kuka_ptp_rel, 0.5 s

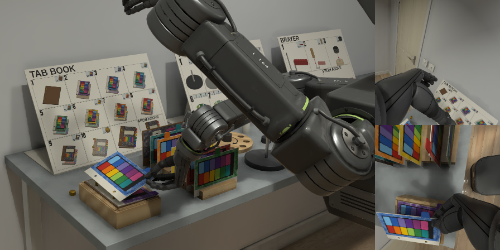R joints 81 8 -94 93 -129 71 48, 546 118 95, 74 56 -37, -17 -37 -91, 0, tips 11 36 103, 17 43 105, 3 45 105, -10 36 101, -23 40 92. L joints 134 25 -105 89 -111 69 -38, 628 49 490, 66 -54 -53, -63 -77 0, 81, tips 13 10 103, 18 -89 104, 3 -90 105, -11 -90 102, -24 -88 86. Torso joints 708. Base. Camera -226 922 643, 60 -72 -35, -76 -65 4

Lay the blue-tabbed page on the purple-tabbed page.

R: PTP_REL {A1 -3.45, A2 3.25, A3 1.35, A4 1.65, A5 -2.22, A6 -5.82, A7 2.28}
R: GRIP(0.1)
R: SET_thumb({thumb_x 1.9, thumb_y 0.1, thumb_z 0.6})
